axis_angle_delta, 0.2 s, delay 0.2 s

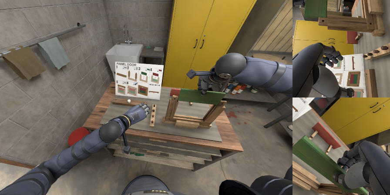R 475 -324 332, -6 -19 -98, 98 -19 -3, 5, tips 16 34 124, 22 54 125, 4 53 124, -13 71 122, -27 73 109. L 457 8 213, 73 3 -68, -23 95 -21, 68, tips 15 -5 124, 21 -88 125, 4 -89 125, -12 -89 122, -27 -89 109. Base. Head -5 46. Camera 131 -7 676, 69 -6 -72, -9 -100 0

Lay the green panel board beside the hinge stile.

right position: 0.1 0.1 -1.1; rotation: -0.07 -0.99 0.11 0.4; gripper: 0.0; thumb: 0.0 1.5 -0.5; index: -0.1 -0.7 -0.3; middle: 0.1 -0.7 -0.3; little: 0.0 0.0 0.0
left position: 0.0 0.0 0.0; gripper: 6.8; thumb: 0.0 0.1 0.0; index: 0.0 0.0 0.0; middle: 0.0 0.0 0.0; ring: 0.0 0.0 0.0; little: 0.0 -0.2 0.0
base: 0.0 0.0 0.0
head: 0.1 0.0
